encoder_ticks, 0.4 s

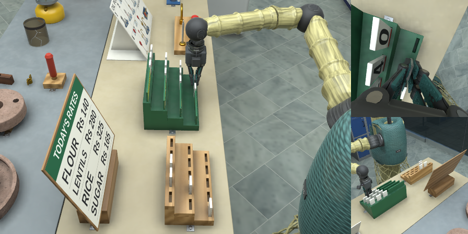R joints 126 76 60 111 -80 -93 -69, 623 -490 68, -2 0 -100, -98 -20 2, 6. Torso joints 474. Camera 459 763 1027, 14 -72 -68, -98 -21 2
3482,2917,2731,3315,1134,992,1268,6,474

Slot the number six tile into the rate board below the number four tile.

3483,2919,2731,3317,1130,994,1268,30,474
